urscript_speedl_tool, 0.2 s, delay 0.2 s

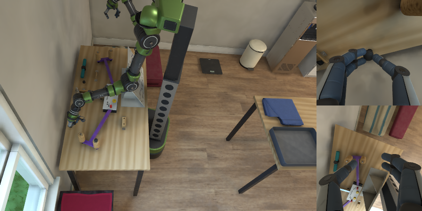R -193 1260 1744, -3 99 10, 88 -2 47, 53, tips 0 -36 145, 12 35 147, -12 35 146. L -368 1549 894, -10 99 13, -40 8 -91, 13, tips 0 16 145, 12 -15 146, -12 -14 146. Base. Camera 2446, 12 81 58, 99 -15 0

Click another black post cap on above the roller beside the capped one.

speedl(in_tool([-0.001, -0.001, -0.001, 0.00, 0.00, 0.00]), a=5) # right
rq_move(146) # right
set_thumb([0.000, 0.000, 0.000]) # right
set_index([0.000, 0.000, 0.000]) # right
set_middle([0.000, 0.000, 0.000]) # right
speedl(in_tool([0.121, 0.082, -0.108, 0.03, 0.00, -0.01]), a=5) # left
rq_move(255) # left
set_thumb([0.000, 0.000, 0.000]) # left
set_index([0.000, 0.000, 0.000]) # left
set_middle([0.000, 0.000, 0.000]) # left
set_base([0.000, 0.000, 0.00])
